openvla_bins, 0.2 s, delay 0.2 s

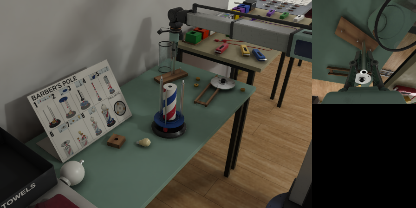R 108 -294 1755, 0 83 56, 29 -54 79, 16. Base. Camera 893, 0 -83 -56

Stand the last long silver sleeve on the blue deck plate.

128 123 124 128 128 128 19 128 128 128
